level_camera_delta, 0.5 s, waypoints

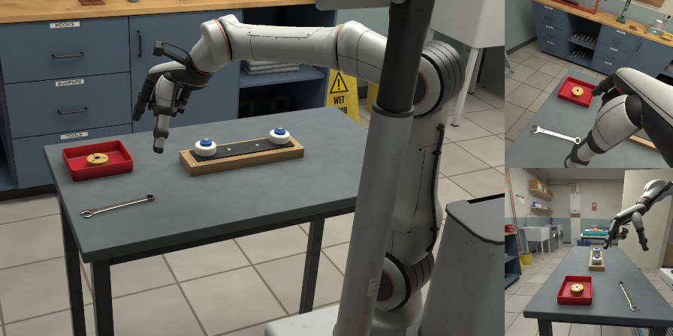R -192 609 1248, -33 93 -15, -42 0 91, 98, tips 21 -15 175, 21 147 177, 9 62 105, -14 57 94, -31 56 85. Camera 791, 3 49 87, 100 -6 0

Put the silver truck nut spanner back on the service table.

R511490507499503503501t500499500i500501500m500500500l500500500
